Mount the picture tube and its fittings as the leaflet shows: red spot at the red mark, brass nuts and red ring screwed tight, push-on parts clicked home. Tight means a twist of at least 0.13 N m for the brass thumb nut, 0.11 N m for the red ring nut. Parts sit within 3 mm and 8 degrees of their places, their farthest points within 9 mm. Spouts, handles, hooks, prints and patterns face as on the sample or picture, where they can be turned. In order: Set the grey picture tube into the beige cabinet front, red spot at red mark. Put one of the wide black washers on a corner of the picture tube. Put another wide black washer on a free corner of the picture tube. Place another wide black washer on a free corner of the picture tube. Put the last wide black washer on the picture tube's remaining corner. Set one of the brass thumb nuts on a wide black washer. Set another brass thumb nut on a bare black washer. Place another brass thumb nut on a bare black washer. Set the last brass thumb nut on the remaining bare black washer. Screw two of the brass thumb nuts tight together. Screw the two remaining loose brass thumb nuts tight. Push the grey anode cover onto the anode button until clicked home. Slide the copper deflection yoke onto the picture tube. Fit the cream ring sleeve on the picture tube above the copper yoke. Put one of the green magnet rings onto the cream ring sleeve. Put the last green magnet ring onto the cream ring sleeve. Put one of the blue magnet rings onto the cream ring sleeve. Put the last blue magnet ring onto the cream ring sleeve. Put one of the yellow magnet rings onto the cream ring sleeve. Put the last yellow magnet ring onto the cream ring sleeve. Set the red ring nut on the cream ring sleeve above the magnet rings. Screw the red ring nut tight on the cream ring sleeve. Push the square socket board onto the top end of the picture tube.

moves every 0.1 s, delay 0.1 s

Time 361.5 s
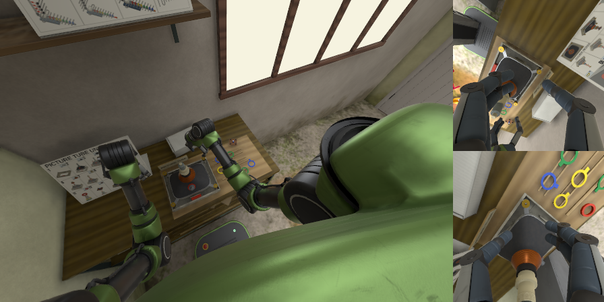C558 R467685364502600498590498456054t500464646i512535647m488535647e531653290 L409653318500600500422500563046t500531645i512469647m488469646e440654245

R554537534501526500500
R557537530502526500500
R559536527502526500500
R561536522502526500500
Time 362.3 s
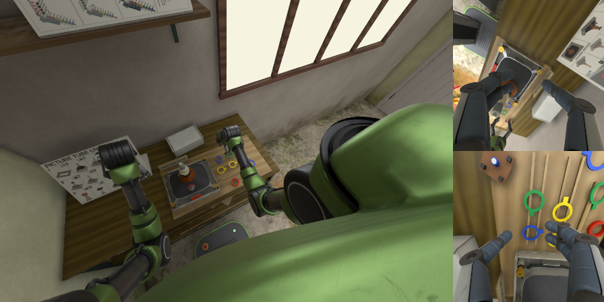C558 R503709382500600499553499415054t500464646i512535647m488535647e541656285 L409653318500600500422500563046t500531645i512469647m488469646e440654245

R518528503
R507517500
R502509499
R500504499
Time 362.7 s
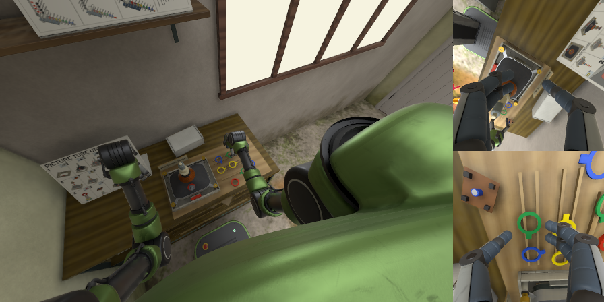C558 R509718383500600500546500411054t500464646i512535647m488535647e541656285 L409653318500600500422500563046t500531645i512469647m488469646e440654245

hold
R500500499
hold
hold
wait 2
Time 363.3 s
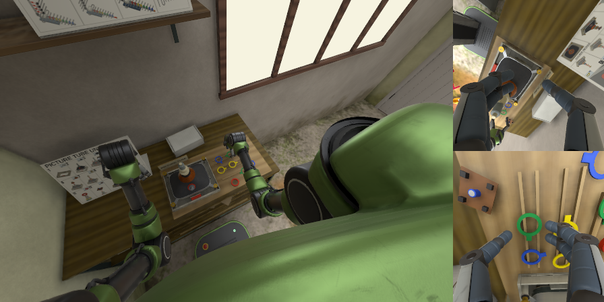C558 R509719383500600500546500411054t500464646i512535647m488535647e541656285 L409653318500600500422500563046t500531645i512469647m488469646e440654245

hold
R499499499
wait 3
R501506499
R501513498
R501518498
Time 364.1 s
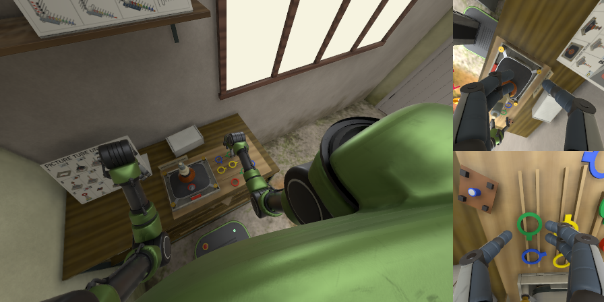C558 R509719383500600500546500411054t500464646i512535647m488535647e541656285 L409653318500600500422500563046t500531645i512469647m488469646e440654245

R501519498
R500516499
R500512499
hold
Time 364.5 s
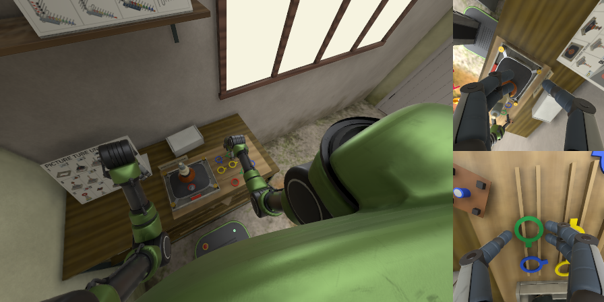C558 R509725383500600500546499411054t500464646i512535647m488535647e541656285 L409653318500600500422500563046t500531645i512469647m488469646e440654245

R500503499
hold
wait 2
Ri500500499
hold
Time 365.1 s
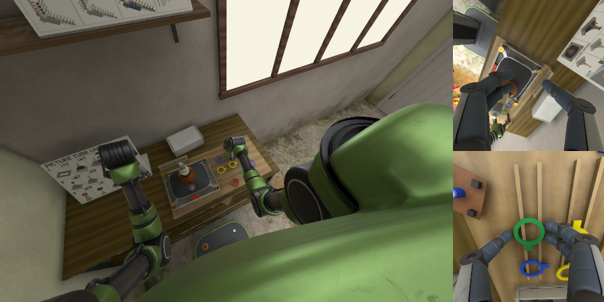C558 R509727383500600500546500411053t500464646i512535646m488535647e541656286 L409653319500600500422500563046t500531645i512469647m488469646e440654245

hold
R501499499t500505500i500495500m500495500
hold
Rt500505500m500495500
R500499499t500505500i500496500m500495500
Rt500501500i500501500m500495500
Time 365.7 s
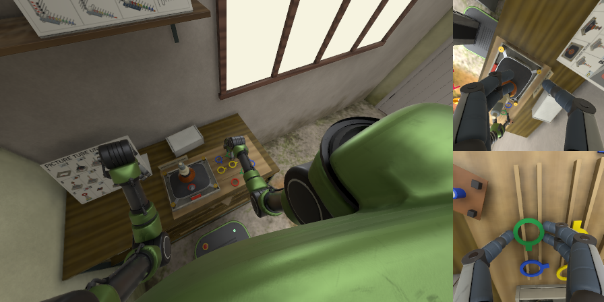C558 R509727383500600500546500411046t500468646i512531646m488530647e541656285 L409653319500600500422500563046t500531645i512469647m488469646e440654245

Ri500500501m500499500
Rt500505498i500497499m500498499
Rt500510498i500493499m500494499
R500494500t500512497i500491498m500491498 L500502496500499500500
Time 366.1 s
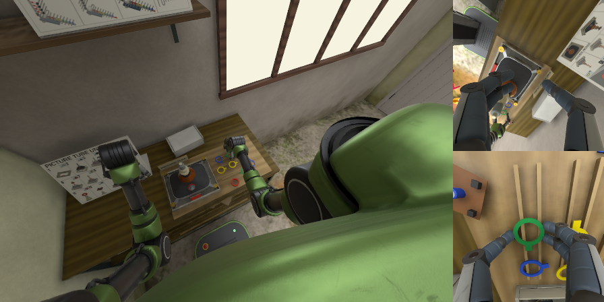C558 R509727383500600500546500411044t500469645i512531646m488529647e541656285 L409653319500600500422500563046t500531645i512469647m488469646e440654245

R500486499 L500506490
R495476496501499500500i500490498m500491498 L499514481500497500500
R487467489501495500500 L499523470500496500500
R474464480501491499500 L499531461500495500500
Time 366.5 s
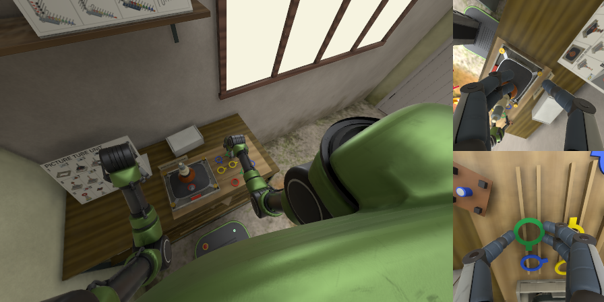C558 R508722382500600500546500411042t500470645i512531646m488529647e541656284 L409655315500600500421500562046t500531645i512469647m488469646e441655242

R461466471501486498500 L498536454500494500500
R453471465501483498500 L498539450500493500500
R451475464501482498500 L498540449500492500500
R457480469501484498500 L498541448500491500500
